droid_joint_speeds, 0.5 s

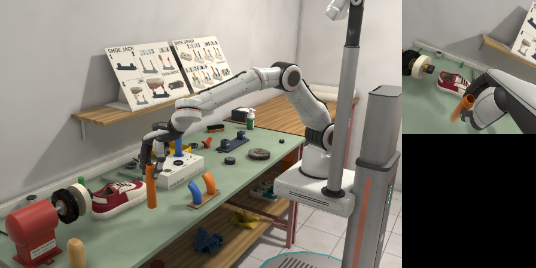R joints -68 36 70 -61 75 78, 449 635 191, 5 17 -98, 98 -21 2, 26, tips 22 41 176, 34 91 178, 8 87 178, -14 61 80, -31 59 72. Torso joints 465. Base. Camera -458 1506 762, 58 -75 -32, -79 -62 0

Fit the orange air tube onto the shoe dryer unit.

[0.22, -0.19, 0.17, -0.14, 0.36, 0.15, 0.92, 0.000, 0.000, 0.000, 0.000, 0.000, 0.000, 0.000, 0.000, 0.000, 0.000, 0.000, 0.000, 0.000, 0.000, 0.000, 0.000, 0.000, 0.000, 0.000]
